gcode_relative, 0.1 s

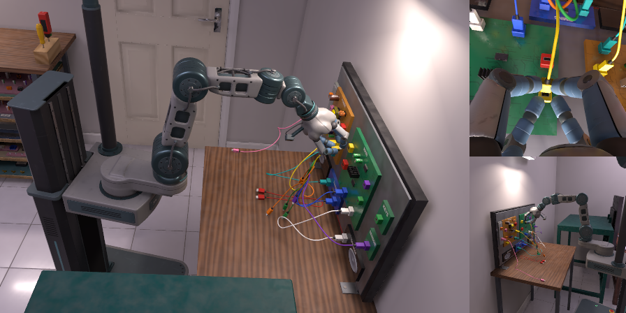R 731 149 338, 67 20 -71, 23 86 45, 23, tips 0 -22 156, 18 0 155, 0 20 158, -20 0 157. Base. Camera 528 -918 1068, -9 78 -62, 98 18 9

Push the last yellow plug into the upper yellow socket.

G91 G1 X5.0 Y2.0 Z-0.3 A0.0 B0.0 C0.0 S7.7
